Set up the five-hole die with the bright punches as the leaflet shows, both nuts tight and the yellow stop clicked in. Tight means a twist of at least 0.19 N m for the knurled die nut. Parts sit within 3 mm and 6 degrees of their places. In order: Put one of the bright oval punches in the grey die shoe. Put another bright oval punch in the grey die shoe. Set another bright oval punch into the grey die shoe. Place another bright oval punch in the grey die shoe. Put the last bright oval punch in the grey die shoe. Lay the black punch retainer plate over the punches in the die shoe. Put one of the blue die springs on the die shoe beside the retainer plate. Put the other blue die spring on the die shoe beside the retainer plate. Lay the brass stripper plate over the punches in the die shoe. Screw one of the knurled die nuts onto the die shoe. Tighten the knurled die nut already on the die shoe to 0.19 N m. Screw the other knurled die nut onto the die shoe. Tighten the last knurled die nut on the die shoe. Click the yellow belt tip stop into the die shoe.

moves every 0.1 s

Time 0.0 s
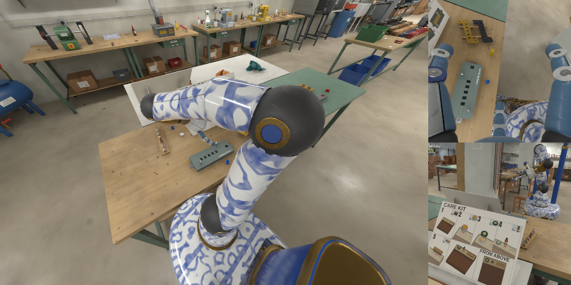C550 R510599356572558538537514408142t500418647i571541647m429541647e529538289

hold
R500497500
R500490500e500491500
R500482500e500482500
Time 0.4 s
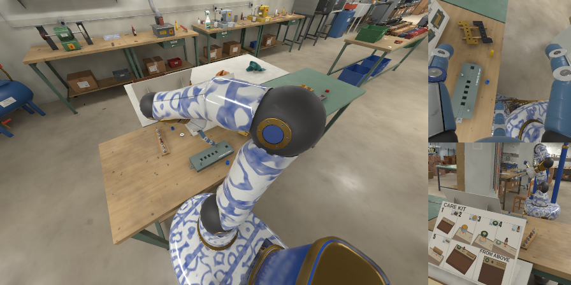C550 R510598356572558538537514408142t500418647i571541647m429541647e529539289

R500476500e500477500
R500474500e501478500
R500475500e501478500
R500478500e500478500
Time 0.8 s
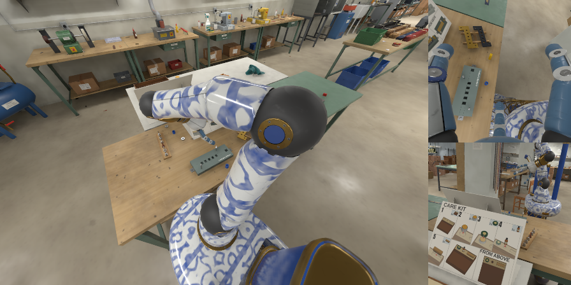C550 R509597356572558538537514408142t500418647i571541647m429541647e529539289

R500483500e498478500
R500491500e497484500
hold
hold
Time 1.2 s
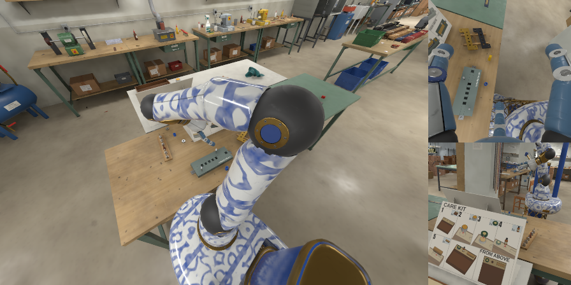C550 R510599356572558538537514408142t500418647i571541647m429541647e529537289

hold
hold
R493504501501505504500t500502500i498499500m502499500
R485509502503511508500t500508500i493496500m507496500
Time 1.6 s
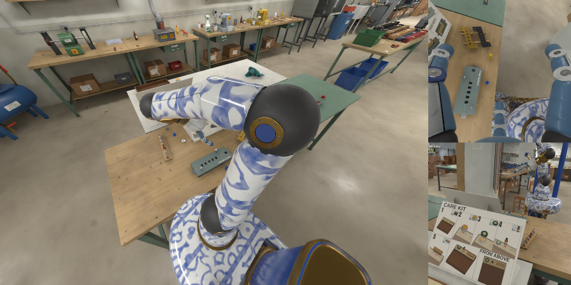C550 R508600356572561535532516407142t500420647i569540647m431540647e527537289

R474515504505517513500t500512500i490494500m510494500
R467519504506522518500t500511500i491495500m509495500
R462522505508526521500t500508500i491495500m509495500
R460523505508528523500t500506500i491495500m509495500
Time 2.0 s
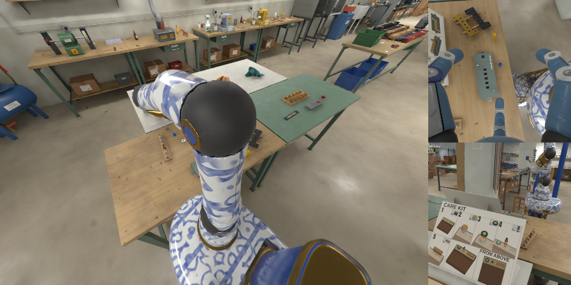C550 R494609357564575519495529404117t500433647i557533647m443533647e506535287

R459524505508528524500t500505500i491495500m509495500
R460525505508529524500t500505500i492495500m508495500
R460525505508529524500t500507500i497498500m503498500
R460525505508529524500t500508500i497498500m503498500
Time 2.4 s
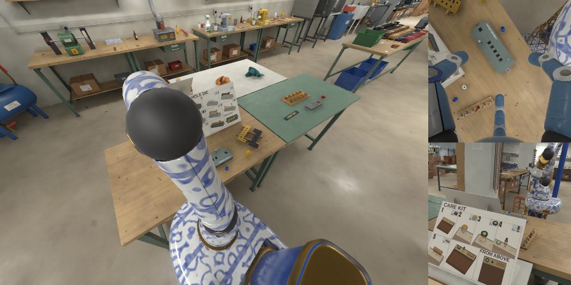C550 R476620359541591507448530420100t500440647i550528647m450529647e489537287

R460525504509528524500t500503500i491495499m509495499
R460525503509528524500t500497500i499500500m501500500
R460525503508529524500t500501500i501501500m499501500e494502500
R461525503508529524500e495502499
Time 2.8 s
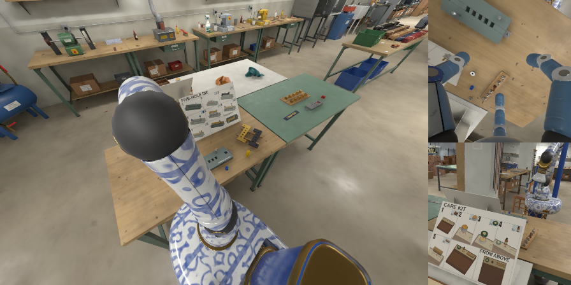C550 R459631360513599507413515452095t500442647i547528647m453528647e483539288

R460526503508528524500
R461526502508528524500
R464524502508527522500
R468521501507524520500
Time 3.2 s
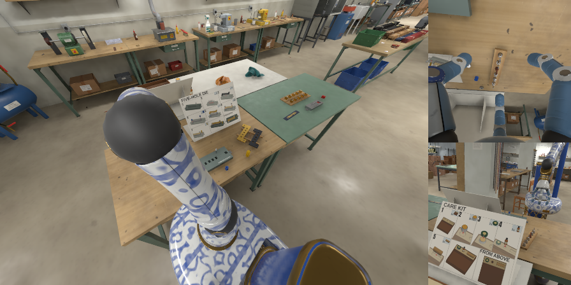C550 R442642362487597518401489489095t500444647i548528647m452528647e481540287

R475516500505518516500
R484511500504512511500
R492505500502506506500
hold
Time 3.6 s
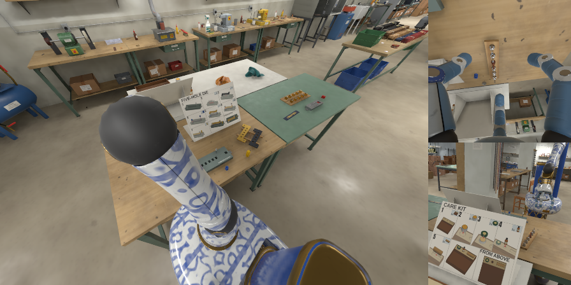C550 R436646362478594525403476504095t500444647i548528647m452528647e479540287

hold
hold
hold
R496494507t500502500i498499500m502499500
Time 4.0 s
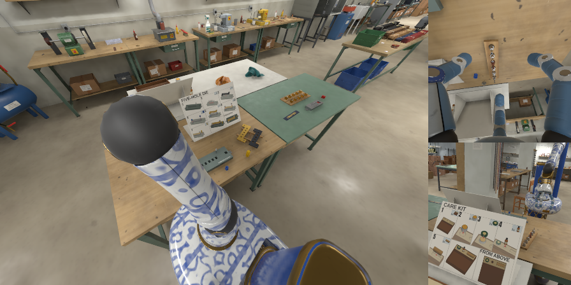C550 R436646362478594525403476504095t500444647i548528647m452528647e480540287

R492489517t500508500i493496500m507496500
R485491532501501500500t500511500i490494500m510494500
R480496544501502500500t500510500i490494500m510494500e464519520
R476503553502502500500t500510500i490494500m510494500e459526528
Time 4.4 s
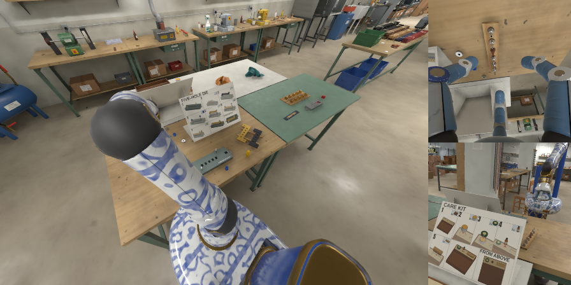C550 R429643377479594526403477505073t500455647i538522647m462522647e471544292

R475508556502502501500t500512500i490494500m510494500e463530535
R475514557502502501500t500513500i489494500m511494500e468534540
R475518556502502501500t500513500i489494500m511494500e472538542
R476523555500502500500t500513500i489494500m511493500e475545545
